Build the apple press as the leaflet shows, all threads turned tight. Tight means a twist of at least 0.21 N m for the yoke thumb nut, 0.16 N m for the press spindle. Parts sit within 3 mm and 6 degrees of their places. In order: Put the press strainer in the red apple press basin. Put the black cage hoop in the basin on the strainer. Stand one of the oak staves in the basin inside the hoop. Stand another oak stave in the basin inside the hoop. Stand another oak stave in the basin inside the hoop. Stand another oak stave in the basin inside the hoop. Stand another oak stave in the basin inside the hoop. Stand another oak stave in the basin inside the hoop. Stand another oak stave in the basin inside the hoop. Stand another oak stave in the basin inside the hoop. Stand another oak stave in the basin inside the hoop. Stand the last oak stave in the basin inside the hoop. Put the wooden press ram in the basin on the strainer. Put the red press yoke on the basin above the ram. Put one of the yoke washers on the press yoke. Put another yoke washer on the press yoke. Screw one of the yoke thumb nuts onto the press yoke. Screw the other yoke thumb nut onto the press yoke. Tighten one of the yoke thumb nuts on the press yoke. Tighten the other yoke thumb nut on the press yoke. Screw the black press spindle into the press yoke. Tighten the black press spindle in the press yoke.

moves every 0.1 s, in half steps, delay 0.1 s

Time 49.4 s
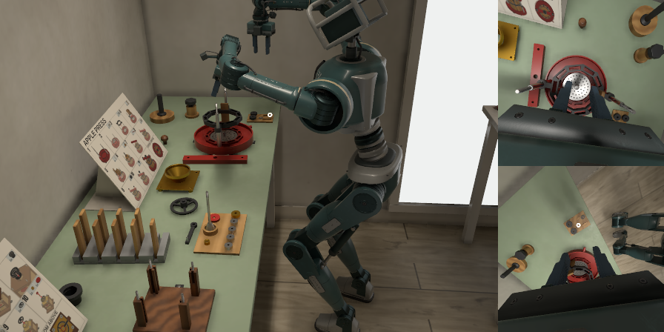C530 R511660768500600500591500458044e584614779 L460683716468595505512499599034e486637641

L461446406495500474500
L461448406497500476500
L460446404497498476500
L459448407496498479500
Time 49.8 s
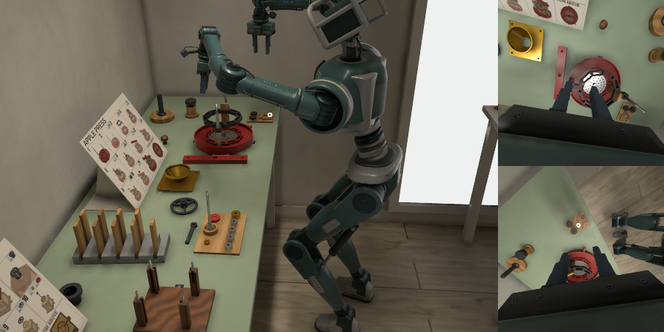C530 R511660768500600500591500458044e584614779 L452671696486599502512499599034e483634626

L464454414496500483500
L471462429496500486500e506478477
L478470447498500489500e509474485
L485482469e508482490
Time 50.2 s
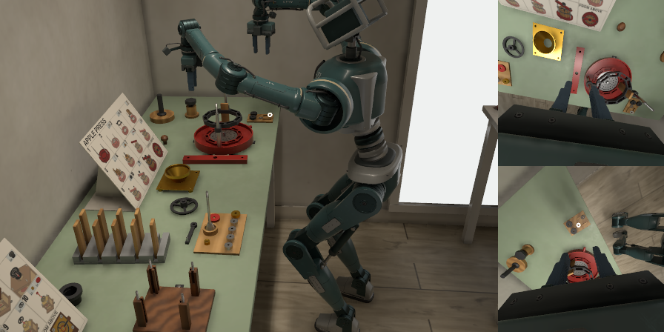C530 R511660768500600500591500458044e584614779 L444662678498600500512500599034e484631619

L493492485
L498498497
hold
hold
hold
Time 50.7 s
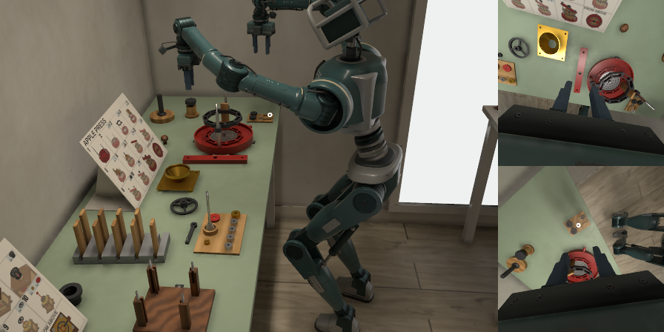C530 R511660768500600500591500458044e584614779 L443660676500600500512500599034e485629617

hold
L500502500
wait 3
R500498500 L500498500
R500488500e500488500 L500488500e498488501
